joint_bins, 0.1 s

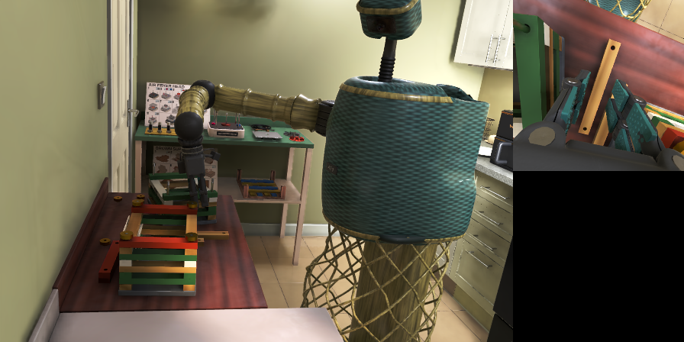R joints 94 45 84 118 102 87 -97, 600 -104 126, -17 4 -98, 18 98 1, 36. Torso joints 670. Base. Camera 990 1166 626, -40 -87 -29, -92 39 9

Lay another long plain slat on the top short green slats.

128 128 128 128 128 127 130 81 128 128 128 128
